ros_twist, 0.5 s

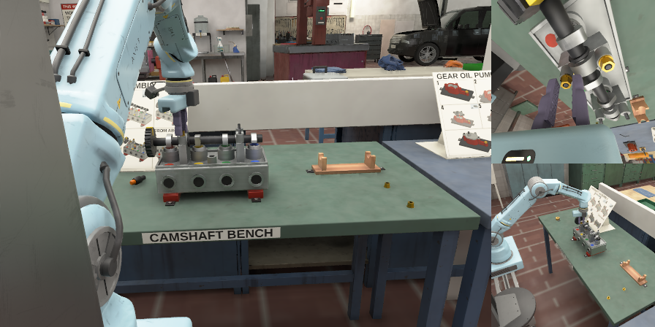R 672 -52 177, 0 0 -100, 95 -31 0, 20. Base. Camera -208 -170 395, 94 -4 -34, -5 -100 -2

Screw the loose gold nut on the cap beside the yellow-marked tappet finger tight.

twist: {linear: {x: -0.004, y: 0.017, z: 0.001}, angular: {x: 0.00, y: -0.01, z: 1.95}}
gripper: {position: 0.020}
cmd_vel: {linear: {x: 0.000, y: 0.000}, angular: {z: 0.000}}
